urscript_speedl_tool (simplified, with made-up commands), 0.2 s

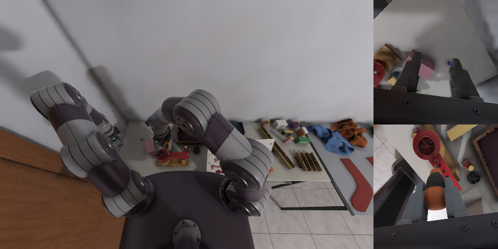R -122 654 312, 0 100 1, 41 -1 91, 29. L -420 712 348, 1 100 -1, -68 1 74, 46. Base. Head 0 56. Camera 1729, 0 83 56, 100 0 0

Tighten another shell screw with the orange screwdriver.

right: speedl(in_tool([0.001, -0.009, -0.005, 0.01, 0.01, -1.97]), a=5)
right: rq_move(207)
left: speedl(in_tool([0.000, 0.000, 0.000, 0.00, 0.00, 0.00]), a=5)
left: rq_move(130)
set_base([0.000, 0.000, 0.00])
set_head([0.00, 0.00])
